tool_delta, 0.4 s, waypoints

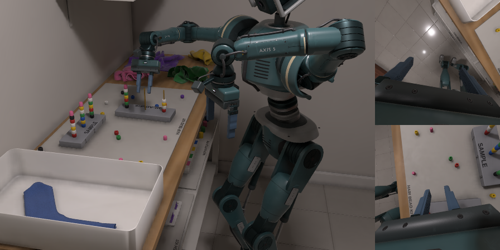R -171 640 1553, -8 86 -50, -99 -1 15, 33. L 96 528 1034, 0 100 0, -41 0 91, 110. Base. Camera 805, 0 46 89, 100 -1 0

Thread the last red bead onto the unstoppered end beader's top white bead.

R534586628502500496500 L500500500
